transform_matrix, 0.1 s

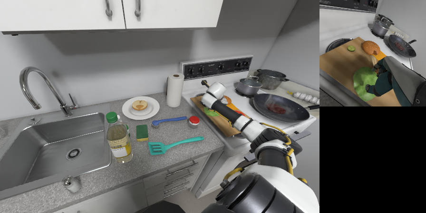R 394 -698 62, 18 -5 -98, -9 -100 4, 28, tips 15 17 125, 15 77 126, 6 43 74, -10 40 66, -22 39 60. Base. Head -33 37. Camera 79 -54 552, 65 -43 -63, -54 -84 1
matrix: 0.979 -0.093 0.184 0.394 -0.085 -0.995 -0.053 -0.698 0.188 0.036 -0.982 0.062; gripper: 0.028; thumb: 0.015 0.017 0.125; index: 0.015 0.077 0.126; middle: 0.006 0.043 0.074; ring: -0.010 0.040 0.066; little: -0.022 0.039 0.060
base: 0.000 0.000 0.000
head: -0.576 0.646

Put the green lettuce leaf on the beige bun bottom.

matrix: 0.987 -0.014 0.160 0.395 -0.009 -0.999 -0.031 -0.698 0.161 0.030 -0.987 0.059; little: -0.021 0.039 0.060
